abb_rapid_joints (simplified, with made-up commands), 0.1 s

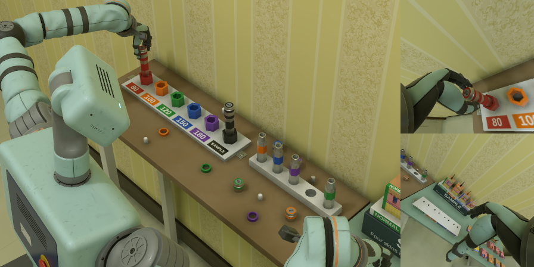R joints 129 134 -83 118 139 -106 47, 317 -471 329, 0 0 -100, 100 0 0, 81, tips 13 -10 103, 18 89 104, 3 90 105. L joints 39 100 -36 95 91 -68 72, 499 551 124, -1 -1 -100, -83 -55 1, 31, tips 12 -17 104, 20 -61 106, 6 -61 105. Torso joints 224. Base. Camera -212 -875 1237, 39 63 -67, 82 -57 -5
T_ROB_R: MoveAbsJ [128.6,134.2,-83.2,117.6,138.9,-106.4,46.5], v10, fine, tool0;
T_ROB_R: g_MoveTo 80.6;
T_ROB_R: Set_thumb [12.6,-10.3,103.3];
T_ROB_R: Set_index [17.8,89.0,104.3];
T_ROB_R: Set_middle [3.4,89.6,105.3];
T_ROB_L: MoveAbsJ [39.2,100.5,-36.3,95.2,90.6,-67.9,72.3], v10, fine, tool0;
T_ROB_L: g_MoveTo 31.3;
T_ROB_L: Set_thumb [12.2,-17.2,104.4];
T_ROB_L: Set_index [20.1,-61.0,105.6];
T_ROB_L: Set_middle [5.7,-61.3,105.3];
Set_torso [224.2];
Set_base [0.0,0.0,0.0];

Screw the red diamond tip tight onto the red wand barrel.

T_ROB_L: MoveAbsJ [46.6,94.7,-39.1,95.7,87.8,-91.3,104.9], v300, fine, tool0;
T_ROB_L: Set_thumb [12.4,-17.1,104.5];
T_ROB_L: Set_index [20.0,-61.1,105.5];
T_ROB_L: Set_middle [5.7,-61.5,105.3];
Set_base [0.0,-0.1,0.0];
